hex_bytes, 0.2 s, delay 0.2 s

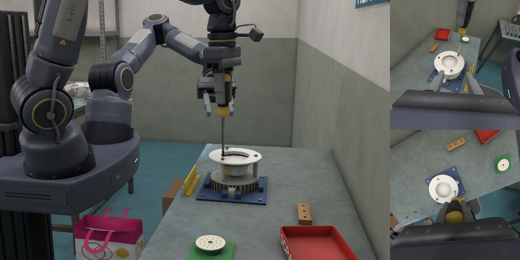R 69 167 992, 4 100 -2, -49 0 -87, 29. L 69 232 1150, 7 57 -82, -100 0 -9, 52. Base. Camera 415, 0 24 97, 100 0 0

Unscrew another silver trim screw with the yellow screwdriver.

8088057FF7B47EADB9FFC7FE8007FC800800800864800800800
